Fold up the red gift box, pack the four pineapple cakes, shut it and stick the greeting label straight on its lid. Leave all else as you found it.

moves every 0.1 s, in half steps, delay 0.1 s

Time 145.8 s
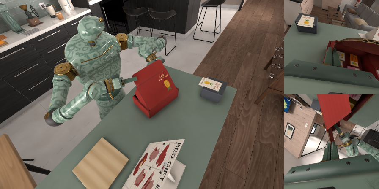C549 R478615376586520546453565560002e367637336 L519638399556548432425494435002e521633497

R496502504482502484500
R495506506475502480505
R495508506472502477500 L500502500
R495508506469500474500
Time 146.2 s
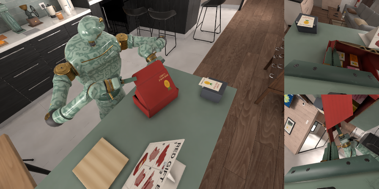C549 R477616377588518544459575552002e366639336 L519638399555548432425494435002e521633497

R496510504468500476500
R497510506468500476500
R497510506469502477500
R499506504481502485500
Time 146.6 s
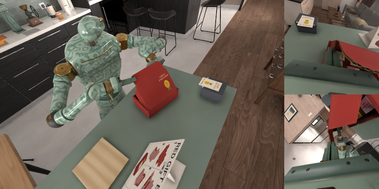C549 R476618378591512541473590534002e364644337 L519638399556548432425494435002e521633497

hold
hold
L501502501503502500510
L501502501504504498522
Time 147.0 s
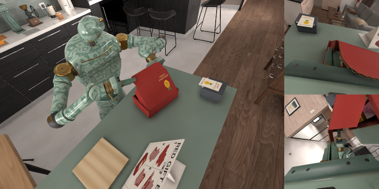C549 R476619378591509540478594527002e363645338 L519638399556548432425494435002e521633497

L503502503504504498500
L500500508504504498523
L490482534
R500498500 L485460563501500499519
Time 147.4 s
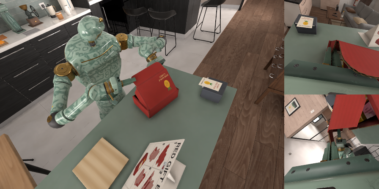C549 R476619378591509540478594528002e363646338 L519639400554548431422497437025e521632501

L511454576500500500500
L547462570501500501514
L561468549506500505500
L557472520510500507513e495476528
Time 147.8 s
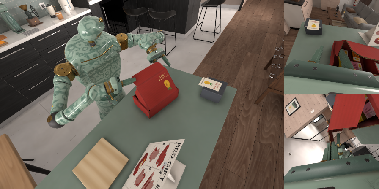C549 R476619378591509540479594528002e363645338 L522631413554548431422498437053e520628513

L546474480516502512500
L536478443523502516513
L526480418528502520500
L522480409529502521512
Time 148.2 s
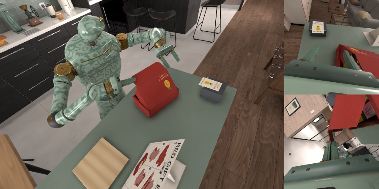C549 R476619378591509539479594528002e363645338 L534625408548563438422499438079e522621502

L516480406528502520500
L512484408528502517509
L499494412525502517500
L484504417522500515500
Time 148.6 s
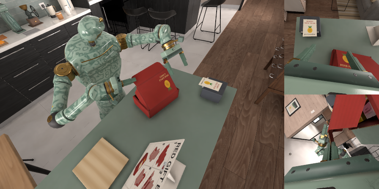C549 R476619378591509539479594528002e363645338 L537622391538578451421499439100e520614481

L466518422519500512500
L450530424516500509500
L439540427512500508500
L434544430510500507500
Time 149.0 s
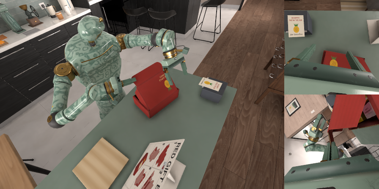C549 R476619378591509539479594527002e363645338 L530627372528589464420500439100e508609455

L432546432510500507500
L432550435510500507500
L444562451507500507500
L461572472504498504500
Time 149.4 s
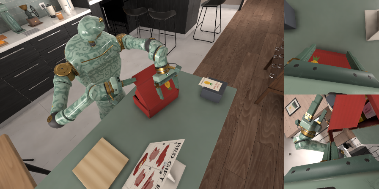C549 R476619378591509539479594528002e363645338 L518635359523593470420500440100e499610443

L477574492
L483564509
L484542520e528524526
R497494500498500496500 L485524525
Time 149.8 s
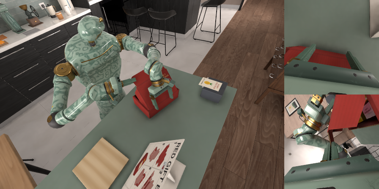C549 R476620379591511539478594526002e363645338 L512651357522593472421500439100e500618443

R497498497488500486500 L488516519503502500500
R500504494476500478500
R501508496469500474500
R501510496466502474500
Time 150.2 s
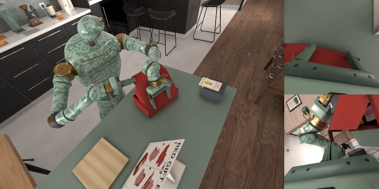C549 R475621379592506539487598516002e362649339 L510652359522594473421501438100e501618444

R503512497466502474500
R504512496466502474500
R504512496465502473500
R505512494466502474500
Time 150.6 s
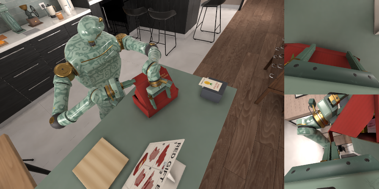C549 R475624380592498539505600494002e360653340 L510652359522594474421501438100e501618444

R505512494466502474500
R505512491466502474500
R505510491468502476500
R507510490468502476500
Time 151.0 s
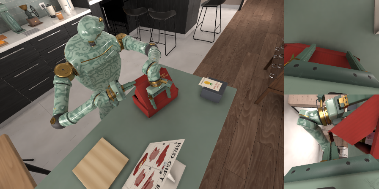C549 R475626379591491541523593471002e359657342 L510652359521594474421501438100e501618444

R508510488468504476500
R508510488468504476500
R511508488468504476500
R511506488471504476500e526558543
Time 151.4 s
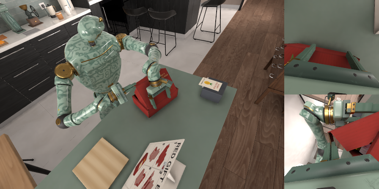C549 R476629378589486543536582454002e360664346 L510652359521594474421500438100e501618444

R508504491480504484500e520542535
hold
hold
hold
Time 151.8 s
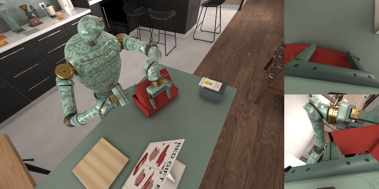C549 R477630377587482546544570443002e364672352 L510652359520594474421500438100e501618444

R501494499513504507500e497494494
R500490500525504517500e494488489
R499486501531504523500
R499486501531502523510
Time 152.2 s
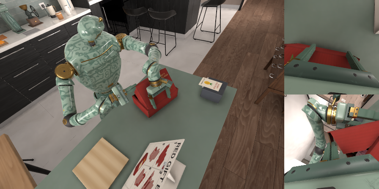C549 R476629378588484544539577449002e363671351 L510652360520594474421500438100e501618444

R499486501531502523507
R499486501531500523508
R499488504531500523500
R499488504531500523514
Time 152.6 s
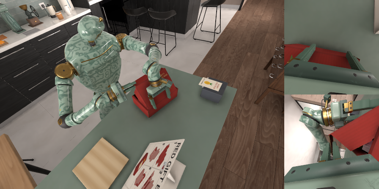C549 R476626378591490540523593471016e361663345 L510652359520594473421499439100e502619444

R497488506529500521500
R497488503526500522500
R499490501525500520500
R493490499522500518500
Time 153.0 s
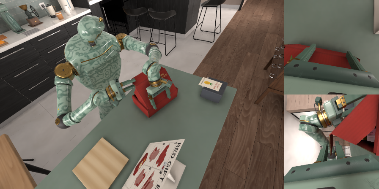C549 R476624379592497538507599490024e362659343 L510652359521594473421500439100e502619444

R467492489512500511500
R441492478499498504495
R447490481486496503500
R471484490475494504495
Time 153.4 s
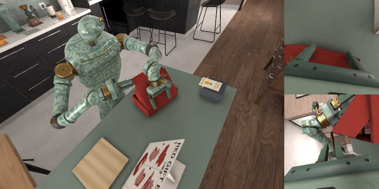C549 R468622376592502539500600496019e353654341 L510653359521594472421500439100e502619445

R490480496468492506500
R496482499466492504496
R496480499466492504500
R496480499466492507497
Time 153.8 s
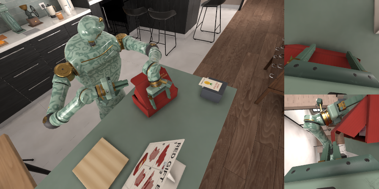C549 R466619375590512541498597477010e354648338 L510653359521594473421500439100e502619444

R494480497466492507500
R496482499466492507497
R500482500468494506500
R509484505470494505500
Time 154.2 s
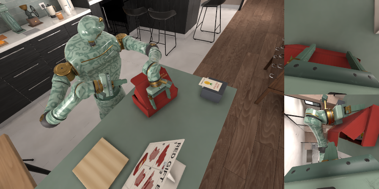C549 R465616374587526542496588453000e357640336 L510653359521594473421500439100e502619444

R525494520478496504500
R542502534486496503500
R555508543493498502500
R558512546
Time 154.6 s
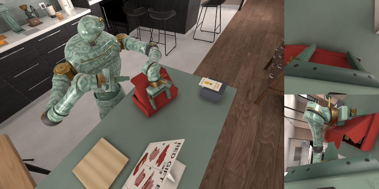C549 R470614378585535540495579439000e366634336 L510653359521594473421500439100e502619444

R542508537
R522504520
hold
R501500501
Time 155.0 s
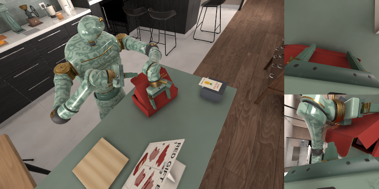C549 R479616385584536539495579438000e376634337 L510653359521594473421500439100e502619444

hold
hold
R499500501
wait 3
R502514515 L501498501497500497500
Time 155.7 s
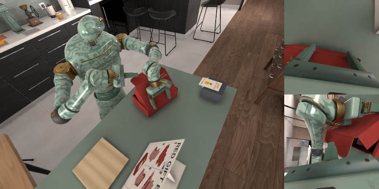C549 R479616385585536539495579438000e376635337 L510653359521594473421500439100e502619444

R502532527500498500500 L501498501496500496500
R501544525
R496544513
R497546503
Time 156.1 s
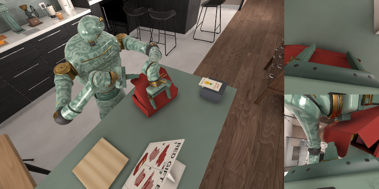C549 R479623389584536540496579438000e377638338 L510653360522593471421500439100e502619445

R501544499
R504540496
R505536491
R508534488
